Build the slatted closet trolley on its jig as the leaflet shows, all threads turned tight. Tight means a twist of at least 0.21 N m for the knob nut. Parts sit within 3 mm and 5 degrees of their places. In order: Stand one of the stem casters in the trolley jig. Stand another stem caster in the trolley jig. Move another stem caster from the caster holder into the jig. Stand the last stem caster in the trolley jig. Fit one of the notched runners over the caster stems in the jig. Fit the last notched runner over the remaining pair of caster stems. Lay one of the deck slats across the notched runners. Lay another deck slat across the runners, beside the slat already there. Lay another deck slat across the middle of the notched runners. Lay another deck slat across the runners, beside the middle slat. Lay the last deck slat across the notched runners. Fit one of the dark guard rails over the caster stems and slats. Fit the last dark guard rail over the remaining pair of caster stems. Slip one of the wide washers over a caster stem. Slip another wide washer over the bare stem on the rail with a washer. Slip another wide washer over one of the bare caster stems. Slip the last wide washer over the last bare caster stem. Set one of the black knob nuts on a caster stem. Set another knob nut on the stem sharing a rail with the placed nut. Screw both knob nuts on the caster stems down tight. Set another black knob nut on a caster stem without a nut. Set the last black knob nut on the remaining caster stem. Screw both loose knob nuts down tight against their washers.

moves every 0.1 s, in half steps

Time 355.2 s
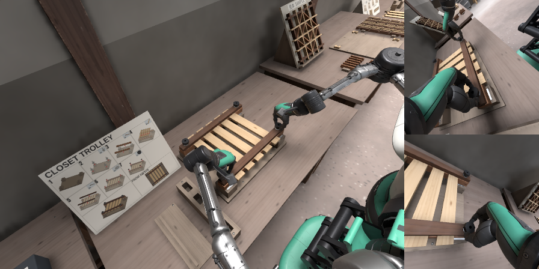C547 R566654402497600500479500598013t515527624i515565625m506545563r490543556l478541551e655600412 L504654344500600500425500433013t515472624i515433625m507455563r489458556l478458551e512607250

R499498497501610498500e395462468 L503498499501612498500
R499498497501592498500t502511497i502488497e417450463 L503498499500592500500t500490497i502511497
R501498498501554498500t500501500i500499500e451460469 L503498499500554500500t500499500i500501500
R501498498501502498500t501499500i500501500e495466485 L503498499497502501500t500501500i500499500
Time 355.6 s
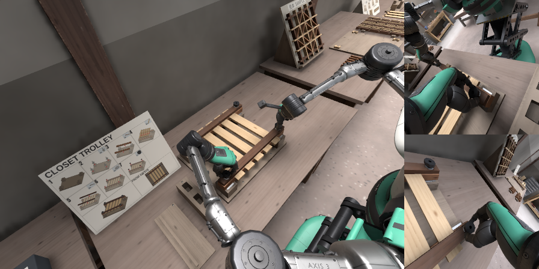C547 R566654402497600500530500595014t514526624i515566626m506545563r490543556l478541551e639592405 L504654344501600502402501480014t516473624i515433625m507455563r489458556l478458551e510607266

R502498501501444498500t501498500i500501500e543480506 L503500499497444501500t500501500i500498500
R502498501501406498500i500501500 L501498498499404502500t500501500i500497500
R503498499501392498500t500498500i500502500 L502498497499390502500t500501500i500497500
R503498499500390500500t499496500i500505500m500499504r500499502l500499502 L501498498499390502500t500502500i500497500
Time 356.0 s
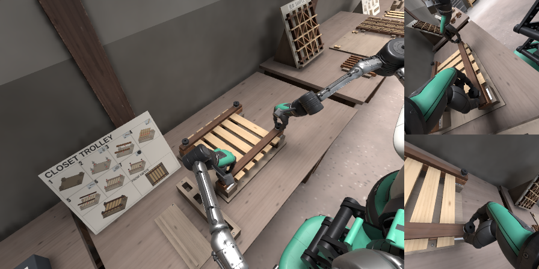C547 R566654402499600500465499594018t516524624i515569626m506545563r490543556l478541551e652591408 L504654344500600500436500423019t515476624i515430625m507455563r489458556l478458551e511608251

R502498501500392500500t499496500m500498507r500498506l500499503 L501500498500392500500e519496416
R502500501500394500500t499498500m500498508r500499505l501497504 L500500500502394501500t500502500i500499500m500501503r500501502l500501502
R500500500500398500500i501500499m500500506r500499503l501499505e576530502 L503498499502398501500m500501507r500501504l501503503
R500498500499402502500t500501500m500501504r500498504 L503498499502404501500m500501509l501502505
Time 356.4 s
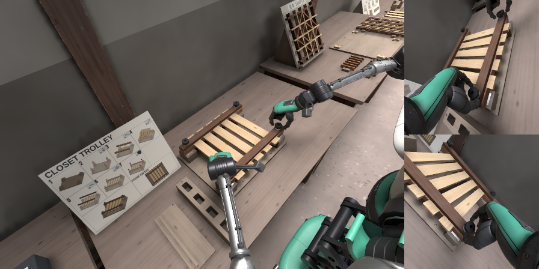C547 R566654402499600501410499543022t515521624i515572625m507543572r490541561l479539556e670598411 L505654344501600500506500400021t515478624i515428625m507457567r490459559l478460553e515607237

R499498502499406502500i500499500m500500502l500500503 L500498500502406501500t500501500r500501506l500501503
R501500503499410502500m500500502 L500500500499408502500m500500505l500500502
R499500502499410502500r500500502l500500502 L499500502499410502500r500501505l500500502
R499498502499408502500e477546511 L499500502499410502500r500500502
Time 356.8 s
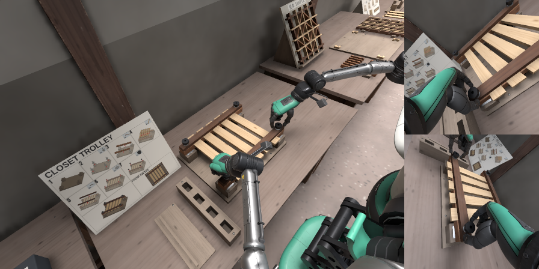C547 R566654402498600501401499487021t515521624i515572626m507543574r490539564l478539559e675604412 L505654344502600501560500420021t515478624i515428625m507457573r490460564l478461556e515605238

R499498502500406500500 L500500500499406502500r500500502l501500502e488464565
R500500500500400500500r500501501 L500500500498398503500l501500502
R500498500500392500500t500503500i500495500 L500498500498392503500t500497500i500503500l501500502
R500500500498388499500t500505500i500494500 L500498500496390502500t500495500i500504500e497464611
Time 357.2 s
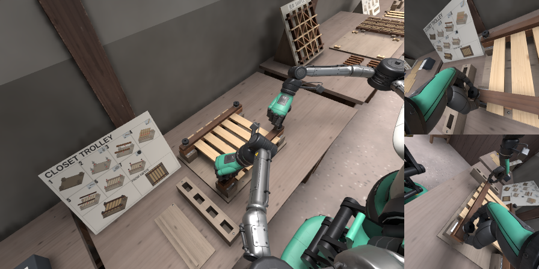C547 R566654402497600502435500424021t515522624i515572626m507543574r490540566l478539560e663611414 L505654344501600502598499481021t515478624i515428625m507457574r490460566l479461559e513598254

R498500499498398499500i500493500 L500498500497400501500i500504500
R499500497499434497500t500504500i500498499 L500498500496434502500t500496500i500499500
R501500498499482497500t500504500 L501500498497480501500t500496500
R503500499501542498500t500505499i501493498 L501500498500540500500t500499500i500501500e499502464
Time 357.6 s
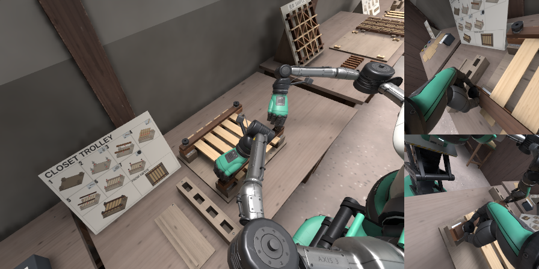C547 R566654402498600500477500403015t515525624i515568625m507543574r490540566l478539560e650613413 L505654344501600501596499528016t515474624i515429625m507457574r490460566l479461559e513595268

R503500499500588500500t501512497i502485497m500500497r500500497l501500498e585490508 L501498498500588500500t501492498i501510498m500500499r500500499l500500499
R501498498500606500500t502518495i503478494 L502498497500608500500t501485496i502518496m500500497r500500497l500500497
R501498498499610502500t503519494m500500497r500500497l501500497 L499500497500610500500t501481494i503520494l501500497e506536395
R501498498499606502500i503479493m500500497r500500497l501500497 L499498497502606501500m500500497r500500497
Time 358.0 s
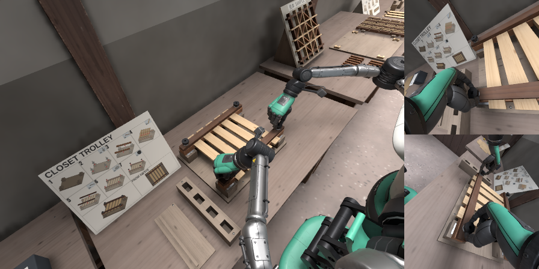C547 R566654402498600501414499448013t514527624i515566625m507543571r490540563l479539557e667610414 L504654344501600500587499451013t517472624i515432625m507457571r490460563l479461557e513600249

R503498499499602502500m500500497r500500497 L501498498502600501500t500481494i503519495m500500497r500500497l501499498
R501498498499598502500t504519494m500500497r500500497l500500498 L501498498502596501500m500500497l501500498
R501498498501594503500m500500497r500500497l500500498e519468493 L499498497503596499500m500500497r500500497l500500498
R501498498501594503500 L498498499503596499500t499481494m500500497r500500497l500500498
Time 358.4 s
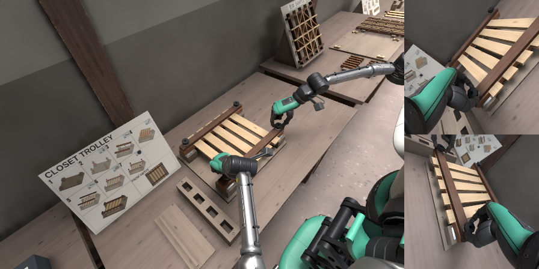C547 R566654402498600501401498515012t515527624i515566625m507544567r490540559l479540554e675605412 L505654344500600500535500406013t517472624i515432625m507457567r490460560l479461554e516607237

R501498498499596502500m500500497r500501497l500501498e475490503 L498498499503596499500e498502499
R500500500500598500500 L497498501501596498500m500500497r500499497l500499498
R500500500500602500500 L497498501501600498500
R501498498502606501500m500501498r499501499l500501498 L497500501501606498500
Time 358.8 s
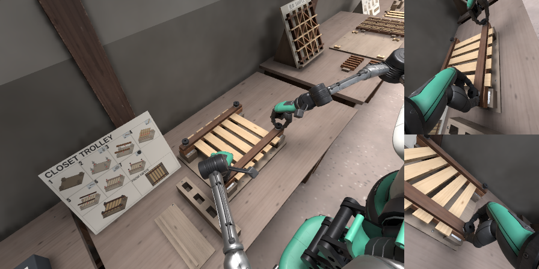C547 R567654402498600500429499570012t515527624i515566625m507544565r490541557l479541553e667602412 L505654344500600499474499403013t516472624i515432625m507457564r490459558l478460552e514607240

R499498497502608501500e399466489 L500500500503610499500m500499498r500499499l500499499
R498498499500610500500e392464480 L500498500503612499500
R498498499500612500500r500502499e392472473 L499498502501612498500
R499498497501606498500t502515496i503484495r500501499e401466467 L501500503499606497500t499486496i502515496r500499499
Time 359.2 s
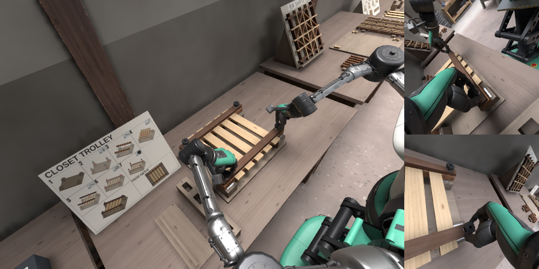C547 R566654402497600500500500600013t515527624i515565625m507545563r490542556l478541551e646596409 L504654344500600501413500451013t516472624i515433625m507456563r490459557l478459551e510607258

R499498497501570498500t501505499i501495499r500500499e434462466 L502498504499572497500t500495499i501505499r499500500
R498498499501526498500t501499500i500501500r500499501e476464478 L503498502500526500500t500501500i500499500m500500501r500501500
R500498500500466500500t501498500r500499501e525472497 L503500499499466502500t499501500i500498500
R500498500500418500500t501498500i500501500 L502498501499418502500t499501500i500498500
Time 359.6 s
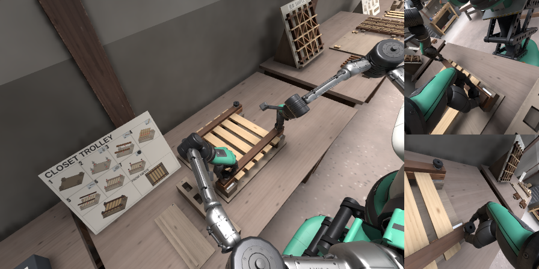C547 R566654402498600500511500599016t515525624i515568626m507545563r490541557l478541551e641589405 L504654344500600500408500462017t517475624i516431626m507456563r490459557l478459551e510607264

R503498499500394500500t501498500i500502500 L503498499500394500500t499501500i500498500e508498404
R503500499501390498500t500496500i500504500 L503498499500390500500t500503500i500497500
R503500499502392501500t500496500 L500498500502392501500i500498500
R500500500502394501500t500498500i500503500m500499502r500500502l500499501 L500498500502394501500
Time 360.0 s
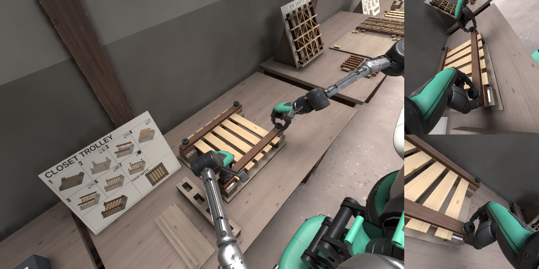C547 R566654402499600501445499584021t515522624i515571626m507545563r490541557l478541551e661593410 L504654344500600499454499411020t516477625i516428626m507456563r490459557l478459551e513607244

R500498500500398500500m500499506l501497503 L502498501502398501500t500502500m500501504r500500502l500501503
R500498500500404500500r500499506l501498505 L503500499502404501500t499501500m500500506r500499505e513496461
R500500500499408502500m499500506r500499504 L500498500502408501500m500500506r500501505l501502504
R502500501499410502500m499500506 L500498500502410501500m499500506l501501504
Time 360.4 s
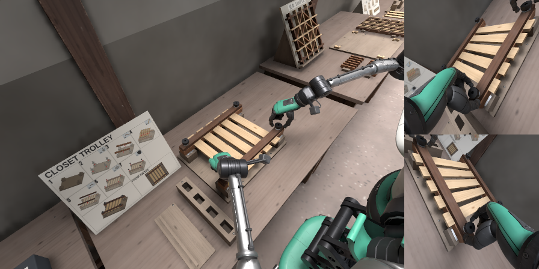C547 R566654402499600501402498519022t515521624i515573626m506543570r490540562l479539556e674599411 L505654344501600501531500405021t516478625i516428626m507456569r490460561l478460555e516607236

R501502503497412501500r500500502l500500502 L500502500499410502500i499500500m499501505r500500502l500500503e497482520
R498498503498410499500i500499500m500500502r500500502 L499500502499410502500r500500502l500500503
R497498501500408500500m500500501r500500502l500500502e471548513 L497500501499408502500m500500502r500500502
R498498499499402502500r500500502l500500502 L500498500499402502500r500500502
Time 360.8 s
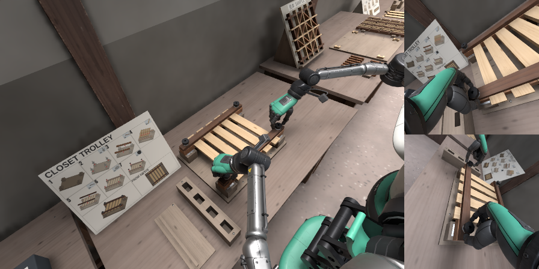C547 R566654402498600502411499455022t515521624i515573626m506543573r490540564l479539558e672607413 L504654344501600502583500445021t516478625i515428626m506457573r490460564l478461558e514603242

R501502498498396499500i500498500r500500502l500500502 L501500498496396502500t499499500i500501500r500500503l501500502e490452595
R500500500498390499500t500504501i500494500 L500500500496392502500t499495500i500506500r500500502
R500500500498388499500i500494500e396512497 L497498501496390502500l500500501
R498498499498414499500t500504500i500493499 L500498500497414501500t500495500i500506500
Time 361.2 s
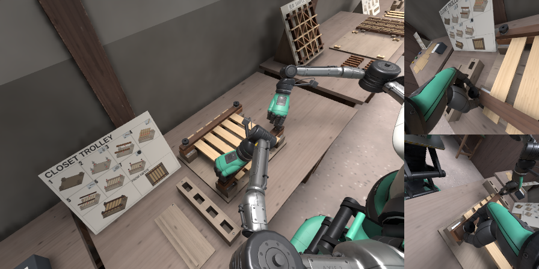C547 R566654402497600500469499405017t515524625i515569626m506543574r490540566l478539559e655612414 L504654344500600502598499518017t514475625i515431626m506457574r490460566l479461560e513595263

R499498497501456498500t500506500i500498500 L501500498497454501500t500499500i500502500
R502500497501504498500t500506500 Lt502491498i501509498m500500499r500500499l500500499
R503498499501548498500t500504499i501495499 L503498499497502501500t502484496i502516495m500500497r500500497l501500497
R502500501498574499500t501511497i502487497m500501498r500500498l501501498e567492506 L503498499498508499500t502479494i503521493
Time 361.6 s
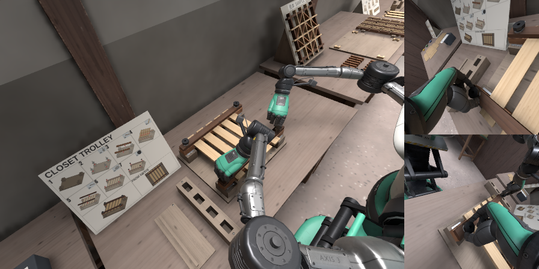C547 R566654402498600501457500409014t514526625i515567626m506543574r490540566l478539559e654613413 L504654344500600500596500528014t515474624i515432626m506457572r490460564l479461558e513594268

R501500498497582501500t503518494i503480494m500500497r500500497 L503498499500510500500m500500497r500500497
R501498498499582502500t503520494i502479493m500500497l501501497 L501498498500510500500t501480494i503521493m500500497r500500497l501500497
R501498498500582500500m500500498r500500498e561482496 L501498498500510500500t501481495i503520494l500500498
R501498498499564502500t502509498i501491498 L503498499500510500500t500491498i501510498m500500499r500500499l500500499
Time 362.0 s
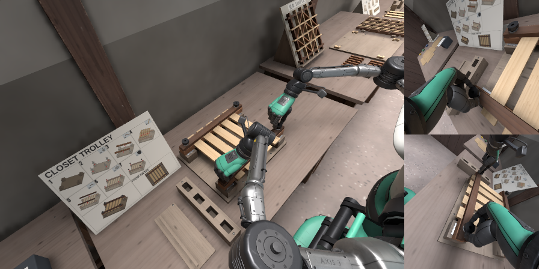C547 R566654402499600501415499448013t514527624i515566625m506543570r490540563l479540556e668610414 L504654344500600500598499522014t515473624i515433625m506457569r491460561l479461555e513594266

R501498498499534502500t500499500i501501500m500500501r500500501l500500501 L501498498500510500500t500501500i501500500m500500502r500500502l500500502
R501498498500514500500i501502500m500500502 L500498500500508500500i500499500r500500502
Rt501498500i501502500 Lt500502500i501499500
Rt501498500i500502500r500500501 Lt500502500i500499500
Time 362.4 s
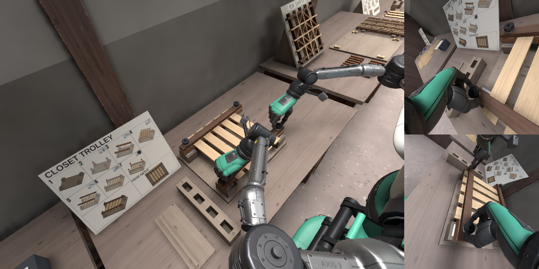C547 R566654402498600500410499457017t513524624i516568626m506543572r490540564l479540557e671609413 L505654344500600500599499517018t516476624i515430626m506457571r491460563l479461557e513595265

Rt501497500i500503500 Lt500503500i500497500
Rt501497500i499504500m500500501r500500501l500499501
Rr500500501
Rt501499500m500500502r500500502l500500502 Lm500500502r500500501l500500501
R502498501500480500500l500500501 L501500498500498500500r500500502l500500502
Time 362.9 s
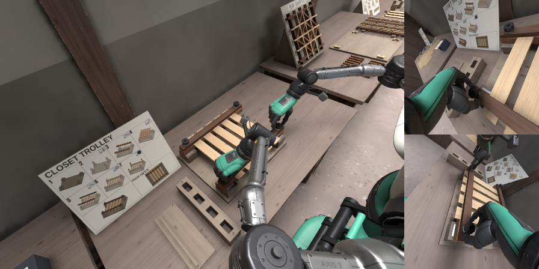C547 R566654402498600500410499457021t514521624i515572626m506543573r490540565l479539558e671609413 L504654344500600500599499517021t516478624i515427626m506457571r491460563l479461557e513595265

R502500501500448500500l500500501 L501500498500494500500m500500502
R500500500500426500500 L500500500500490500500m500500502
R498500499500418500500t501501500i500499500e435508502 L499500502500490500500t499499500i500503500r499499501l500500501
R498500499500418500500t501505500i500494500 L500500500500490500500t499495500i500507500
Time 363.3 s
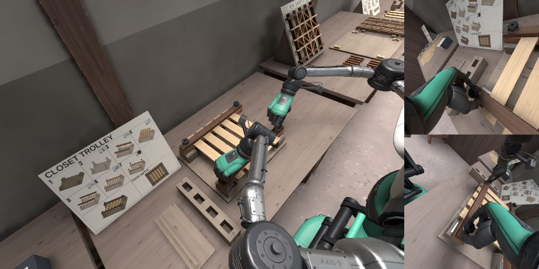C547 R566654402498600501439499421021t515521624i515572626m506543574r490540566l478539559e661611414 L504654344500600501597500523021t515478624i515427626m506457574r490460565l479461559e513594267

R498498499500420500500t500505500 L501498498500490500500
R501500498501438498500t500505500i500494500 L501498498500492500500t500495500i500507500
R500500500501466498500t499500500i500494500 L500498500500492500500t500499500i500504499
R500500500501486498500t500501500i500498500 L502498501500494500500t501491498i501511497m500500499r500500499l500500499
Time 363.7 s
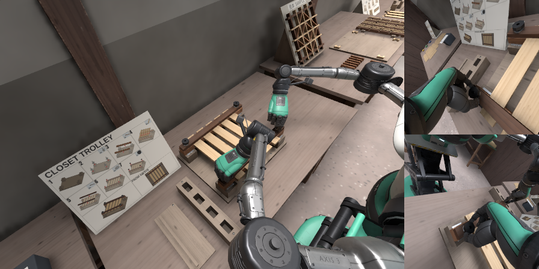C547 R566654402498600500479500402015t515525625i515567626m506543574r490540566l478539559e650613413 L504654344500600501596499529016t515475625i515432626m506457574r490460566l479461560e513594268

Rt500508498i501491497m500500499r500500499l500500499 L502500501500496500500t502484495i503518494m500500497r500500497l500500497
R502500501502500501500t501517496i502484495m500500497r500500497l501500497 Lt502479494i503522493l501500497
Rt502521494i503480493 Lt502481494m500500497r500500497
Rm500500497r500500497 Lt502480494m500500497r500500497l501499498
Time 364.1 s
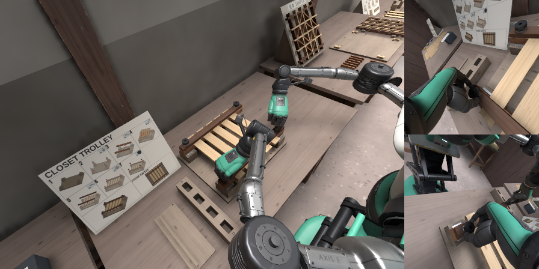C547 R566654402498600501481500402013t515527624i515566625m506544572r490540564l479539557e649613413 L504654344500600501595499531013t515473624i515434625m507457571r490460563l479461557e513594269

R500498500500506500500t503531488i505469486m500500497r500500497l501500498 L503498499500506500500t503469488i506533486m500500497l501500498e503490495
R500498500500516500500t504539482i507461480m500500497l500500498e515492502 L503498499500516500500t505460481i508540479m500500497r500500497l500500498e501494487
R503498499500530500500t505540481i507461479m500500497r500500497l500500498 L500498500500530500500t505460481i509541478m500500497r500499497l500500498
R503498499500542500500i506460479m500500497r500500497l500500498 L500498500500542500500i508542478m500500497l500500498
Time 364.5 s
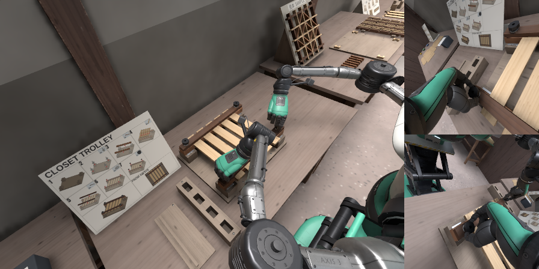C547 R566654402498600501469500405012t513528624i516565625m506544568r490540561l479539555e652612413 L504655344500600500598500520012t515472624i515434625m507457567r490460560l479460554e513594266

R500498500499548502500t508540481m500500497l500501498 L500498500502548501500m500500497r500499497l500499498
R500498500499550502500m500500497r500501497l500501498 L500498500502550501500m500500497r500499498l500499498
R500498500500550500500e547492501 L500498500501550498500
R500498500500550500500m500501498l500501498 L502498501501550498500e503510450
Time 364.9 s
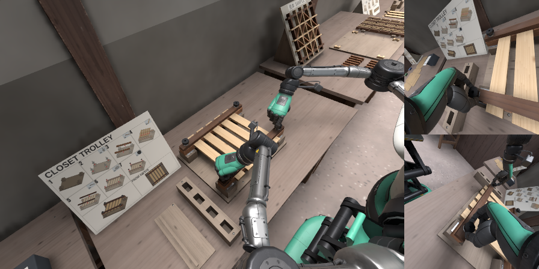C547 R566654402498600501438499422011t513528624i516565625m506544565r491541558l479540552e662611414 L504654344500600500599500484012t515472624i515433625m507457564r490458557l478459552e513597256

R501498498499550502500m500501498r499501499 L502498501500550500500m500498499r500499499l500499499
R501498498499550502500 L503498499500550500500
R500498500500550500500 L503498499501550498500
R500498500500552500500t510540481r500502499l500501500 L500498500503550499500
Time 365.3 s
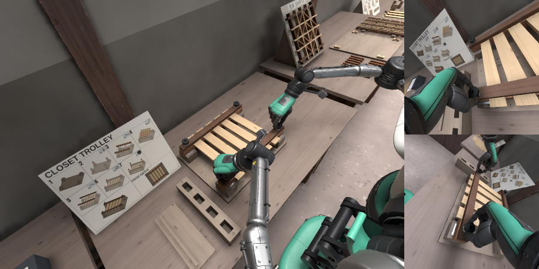C547 R566654402498600501414499449012t511528624i516565625m506545563r490542557l478541551e670610413 L504654344500600500586500449013t515471624i515433625m507455563r490458556l478458551e514601246

R500498500500552500500e529482495 L502498501503550499500
R500498500499552502500 L502498501500550500500
R500498500500552500500t513540481 L502498501500552500500
R502498501500552500500 L502498501501552498500
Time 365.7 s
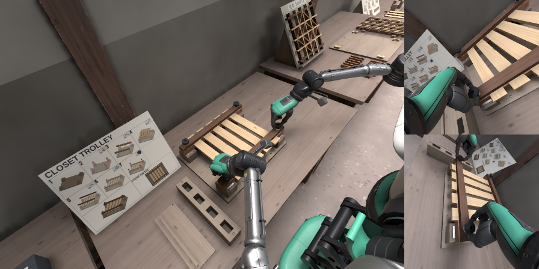C547 R566654402498600500401498484011t509528624i517565625m506545563r490543556l478542551e674606412 L504654344500600500562500421013t516471624i515433625m507455563r490458556l478458551e515605239

R502498501502552501500e508480495 L503498499501550498500e509506482
R502498501502552501500 L504498500500550500500
R502498501500552500500t516540480i507460479 L503496502500552500500
R502498501499552502500 L503496502501552498500
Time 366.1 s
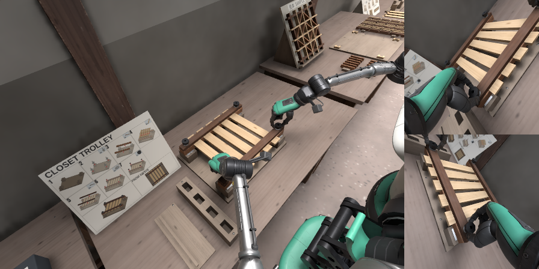C547 R566654402498600501402498521011t508528623i517565625m506545563r490543556l478542551e675603412 L504654344500600501530501404013t518472624i515433625m507455563r490458556l478458551e516607236

R502498501499544502500 L506498501501544498500t501461481
R503498502500532500500 L506496501500530500500
R502498501500498500500t519541480i507461480 L502498501500498500500t498461481
hold
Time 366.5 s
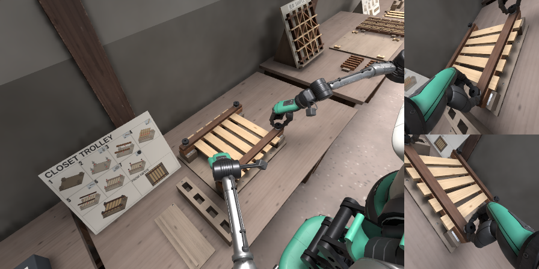C547 R566654402497600501407497537011t508528623i516565625m506545563r490543556l478542551e674603412 L503654344500600501512501401013t520472624i515434625m507455563r490458556l478458551e516607236

L504498500
hold
hold
R503498502500492500500t516536484i506465484 L506498501498490499500t499466485i507538482
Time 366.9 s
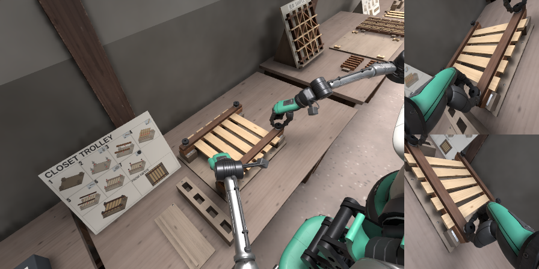C547 R566654402497600500406497534012t510528624i516565625m506545563r490543556l478542551e674603412 L504654344500600502515502401013t519472624i515433625m507455563r490458556l478458551e516608236

R503498502500482500500t508516496i502485495 L508496503497480498500t498485496i503517495
R503498502500478500500t499500500i500501500 L508496503498476499500t501500500i500499500
R503498502500480500500t498499500 L506498501498478499500t502501500
R502498501500488500500t498498500i499501500 L504498500498486499500t503501500i500498500
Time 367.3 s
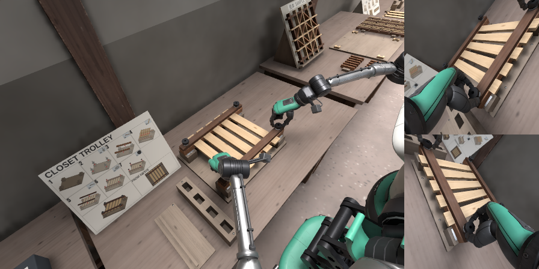C547 R566654402498600500402498520015t511526624i516568626m506545563r490543556l478542551e675604412 L504654344501600501530501404016t517474624i515432626m507455563r490458556l478458551e516607236

Ri500501500 L503498499t501501500i500498500
Rt500495500i500503500m500500501 Lt500504500i500496500
Rt502493500i500507500m500499505r500500503l500500503 Lt498506500i500494500m500501505r500502503l500500503
Rt503495500i499507499m500500506r500498506l501498505 Li501496500m500501506r500502506l501502505
